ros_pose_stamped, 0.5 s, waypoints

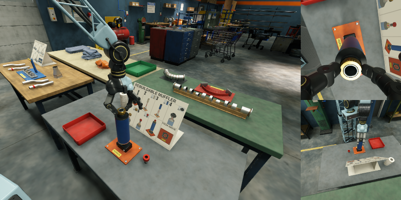R 594 -114 289, 0 1 -100, 84 -53 0, 34, tips 0 -30 175, 30 95 176, 0 27 178, -30 94 176. Base. Camera 136 -439 702, 79 30 -54, 38 -92 4
pose: {position: {x: 0.5938, y: -0.1144, z: 0.2892}, orientation: {x: -0.876, y: -0.482, z: -0.001, w: 0.003}}
gripper: {position: 0.0338}
thumb: {thumb_x: 0.0000, thumb_y: -0.0298, thumb_z: 0.1754}
index: {index_x: 0.0303, index_y: 0.0951, index_z: 0.1760}
middle: {middle_x: 0.0000, middle_y: 0.0273, middle_z: 0.1778}
ring: {ring_x: -0.0303, ring_y: 0.0941, ring_z: 0.1760}
base: {forward: 0.0000, left: 0.0000, turn_left: 0.000}

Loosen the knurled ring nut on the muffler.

pose: {position: {x: 0.5919, y: -0.1151, z: 0.2892}, orientation: {x: -0.546, y: -0.838, z: -0.002, w: 0.003}}
gripper: {position: 0.0192}
thumb: {thumb_x: 0.0000, thumb_y: -0.0067, thumb_z: 0.1665}
index: {index_x: 0.0303, index_y: 0.0947, index_z: 0.1761}
middle: {middle_x: 0.0000, middle_y: -0.0093, middle_z: 0.1619}
ring: {ring_x: -0.0303, ring_y: 0.0942, ring_z: 0.1759}
base: {forward: -0.0002, left: 0.0000, turn_left: 0.000}
